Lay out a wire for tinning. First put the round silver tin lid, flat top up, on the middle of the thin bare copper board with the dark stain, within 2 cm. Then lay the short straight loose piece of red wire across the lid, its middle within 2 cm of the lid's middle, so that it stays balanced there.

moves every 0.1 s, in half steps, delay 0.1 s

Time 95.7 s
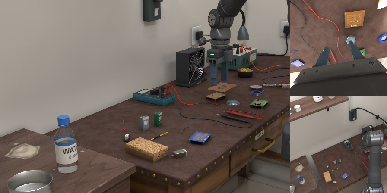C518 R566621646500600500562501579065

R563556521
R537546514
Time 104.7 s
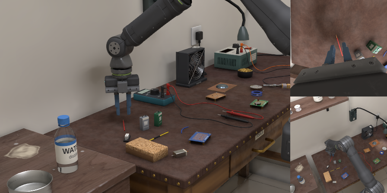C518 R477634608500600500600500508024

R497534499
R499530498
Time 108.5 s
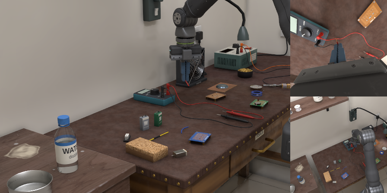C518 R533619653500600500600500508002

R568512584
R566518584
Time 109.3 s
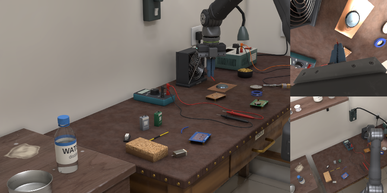C518 R564626691500600499600500508002

R561528582
R552534570
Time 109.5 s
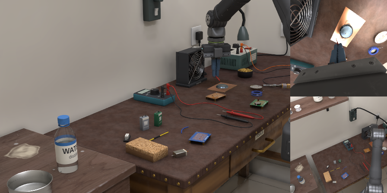C518 R570628700500600500600500508002

R538536550
R521534528
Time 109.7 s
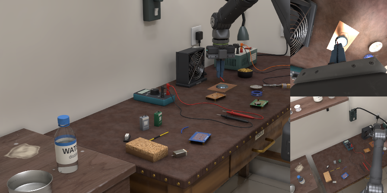C518 R575632707500600499600500508002

R508530510
R500526500
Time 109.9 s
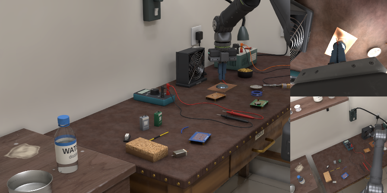C518 R577635709500600500600500508002

R499524498
hold
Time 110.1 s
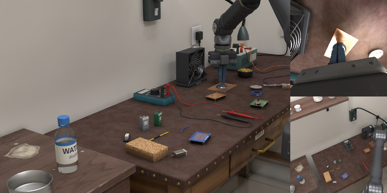C518 R577638709500600500600500508002

R500504500
hold
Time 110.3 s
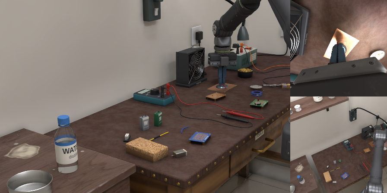C518 R577639709500600500600500508002

hold
R500500500500500500518
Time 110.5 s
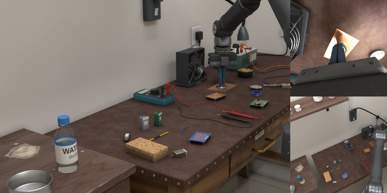C518 R577639709500600500600500508002

hold
hold
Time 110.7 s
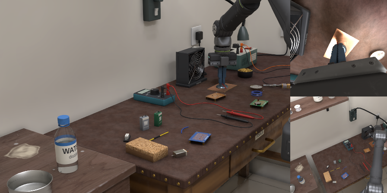C518 R577639709500600500600500508002

hold
hold
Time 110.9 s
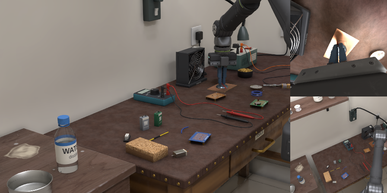C518 R577639709500600500600500508006

hold
R499490498500500500540
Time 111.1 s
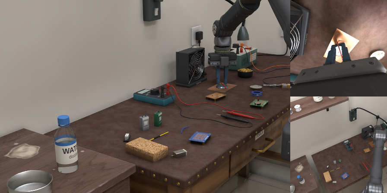C518 R577639709500600500600500508020

R500468496500500500540
R502456476500500500529
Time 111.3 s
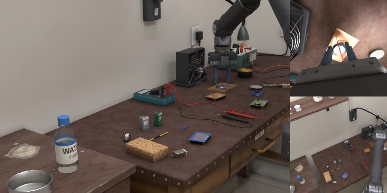C518 R577639709500600500600500508041

R504456443
R506468414
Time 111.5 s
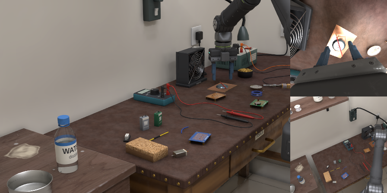C518 R577634707500600500600500508060

R507480405
R506490414
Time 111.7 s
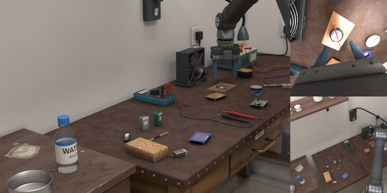C518 R578630698500600500600500508070

R506494436
R503498463
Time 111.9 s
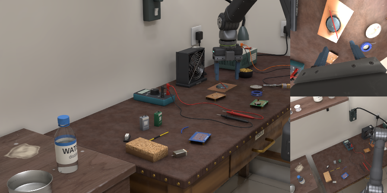C518 R579629687500600500600500508070

R500498483
R500500496
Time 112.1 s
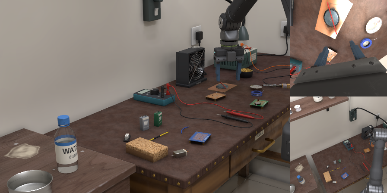C518 R579629685500600500600500508070

hold
hold
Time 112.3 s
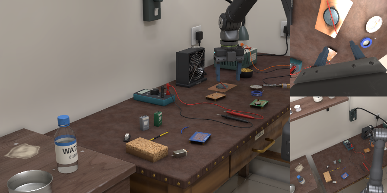C518 R579629684500600500600500508070

hold
hold
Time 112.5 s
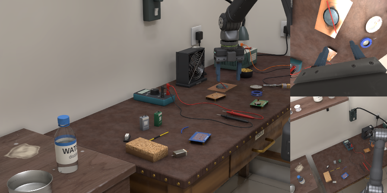C518 R579629684500600500600500508070

hold
hold
